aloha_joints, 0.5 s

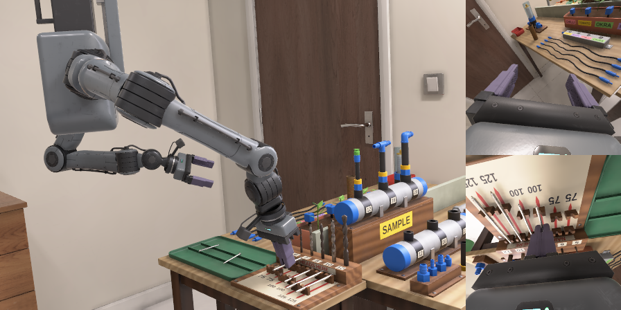R joints 65 71 -97 94 -41 -6 78, 468 -422 837, 27 16 -95, -50 86 0, 3. L joints -37 18 -29 134 35 -21 143, 375 181 957, 94 -1 -35, -19 -85 -49, 94. Torso joints 479. Base. Camera 143 -1583 1294, 18 97 -15, 98 -19 -7
[-0.647, 0.322, -0.501, 2.336, 0.604, -0.363, 2.492, 1.00, 1.128, 1.239, -1.700, 1.637, -0.712, -0.109, 1.359, 0.03, 0.479, 0.000, 0.000, 0.000]

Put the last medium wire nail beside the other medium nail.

[-0.647, 0.323, -0.500, 2.337, 0.604, -0.363, 2.493, 1.00, 1.116, 1.219, -1.701, 1.616, -0.702, -0.123, 1.371, 0.00, 0.479, 0.000, 0.000, 0.000]
